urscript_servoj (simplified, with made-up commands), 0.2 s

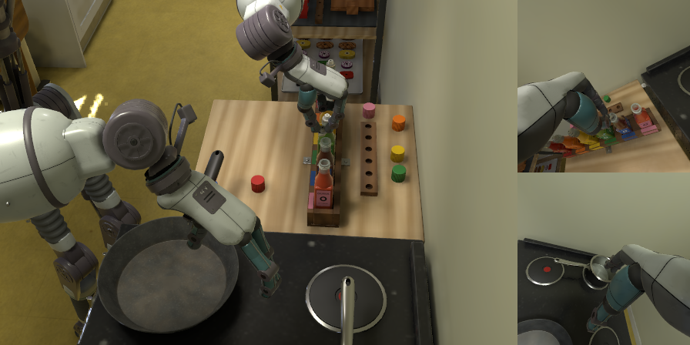R joints 100 49 -84 94 -116 71 -132, 806 -245 325, 0 0 -100, 100 0 0, 119, tips 21 -14 152, 30 130 154, 6 130 155. L joints 88 47 -81 110 45 -96 94, 708 213 209, -1 0 -100, -82 -57 0, 0, tips 22 -43 153, 24 -71 155, 9 -55 83. Torso joints 555. Base. Camera 1191 -673 1084, -42 56 -71, 83 55 -5
right: servoj([1.7526, 0.8609, -1.4581, 1.6479, -2.0268, 1.2363, -2.3003])
right: rq_move(0)
right: set_thumb([0.021, -0.014, 0.152])
right: set_index([0.030, 0.130, 0.154])
right: set_middle([0.006, 0.130, 0.155])
left: servoj([1.5305, 0.8199, -1.4205, 1.9116, 0.7906, -1.6743, 1.6345])
left: rq_move(255)
left: set_thumb([0.022, -0.043, 0.153])
left: set_index([0.024, -0.071, 0.155])
left: set_middle([0.009, -0.055, 0.083])
set_torso([0.555])
set_base([0.000, 0.000, 0.0000])

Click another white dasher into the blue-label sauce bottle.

right: servoj([1.7539, 0.8620, -1.4573, 1.6507, -2.0266, 1.2377, -2.2991])
left: servoj([1.5258, 0.8060, -1.4246, 1.8867, 0.7716, -1.6569, 1.6329])
left: set_thumb([0.023, -0.051, 0.151])
left: set_index([0.025, -0.064, 0.153])
left: set_middle([0.009, -0.055, 0.080])
set_base([0.000, 0.000, 0.0001])
